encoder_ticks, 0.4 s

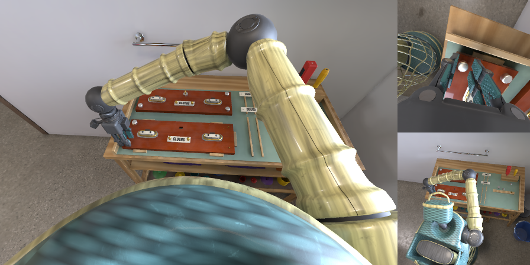R joints 100 -20 69 91 -79 -66 6, 444 418 58, -2 -1 -100, 98 17 -2, 31. Torso joints 658. Base. Camera 120 16 695, 55 13 -82, 22 -97 0
3189,1821,2837,3082,1154,1294,2122,31,658,0,0,2048

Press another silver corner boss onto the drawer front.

3195,1815,2848,3075,1155,1291,2123,31,658,0,0,2048
